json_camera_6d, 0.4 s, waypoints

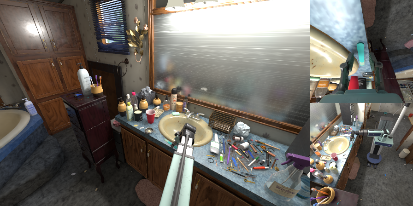R 153 320 953, -29 65 70, -74 31 -60, 42. Base. Camera 749, 0 -89 -46
{"arm": {"position": [0.153, 0.320, 0.953], "rotation": [0.605, 0.695, -0.389, -0.740, 0.310, -0.596], "gripper": 0.042}, "base": [0.000, 0.000, 0.000]}

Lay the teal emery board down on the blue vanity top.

{"arm": {"position": [0.158, 0.264, 0.918], "rotation": [0.605, 0.696, -0.388, -0.741, 0.311, -0.595], "gripper": 0.070}, "base": [0.000, 0.000, 0.000]}
